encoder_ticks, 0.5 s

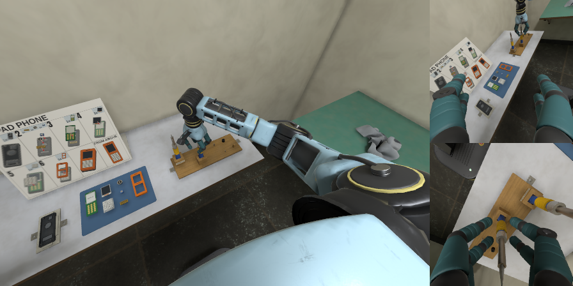R joints 47 28 -50 84 50 -99 8, 517 -168 148, 0 -1 -100, 85 53 0, 27, tips 19 -22 131, 19 22 131, -19 22 131, -19 -21 131. L joints -23 30 65 131 -76 101 -152, 321 367 367, 56 -62 -55, -82 -50 -27, 112, tips 19 66 131, 19 -66 131, -19 -66 131, -19 66 131. Torso joints 810. Base. Head -28 52. Camera 118 -34 702, 54 -29 -79, -48 -88 0
2582,2363,1476,3004,2620,920,2136,27,19,-22,131,19,22,131,-19,22,131,-19,-21,131,1790,2386,2783,3534,1184,3200,319,112,19,66,131,19,-66,131,-19,-66,131,-19,66,131,810,0,0,2048,1725,2643

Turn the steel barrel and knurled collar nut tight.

2640,2456,1376,3039,2730,976,1282,28,19,-22,131,19,22,131,-19,22,131,-19,-21,132,1790,2387,2783,3534,1184,3200,319,112,19,66,131,19,-66,131,-19,-66,131,-19,66,131,810,0,0,2048,1725,2643
